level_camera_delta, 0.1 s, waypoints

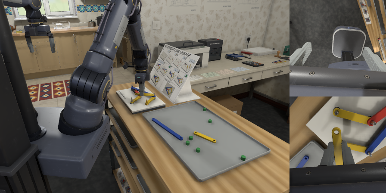R -23 440 984, 1 100 -1, 20 1 98, 15. L -534 209 1033, 0 100 0, 99 0 -14, 110. Base. Camera 536, -1 42 91, 100 2 0

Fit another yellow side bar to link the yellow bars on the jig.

R471507510500499501485 L500500500500500500500 B500500500
